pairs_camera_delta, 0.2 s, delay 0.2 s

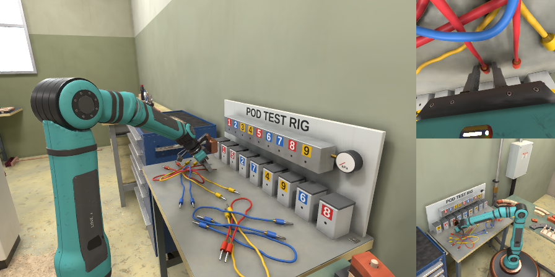R 3 149 1143, 50 75 43, -38 -26 89, 27. Camera 479, -2 -96 -28

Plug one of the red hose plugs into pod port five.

position x=-1 y=+0 z=+0 rotation rx=+0.0 ry=+0.0 rz=+0.1 grip=-27
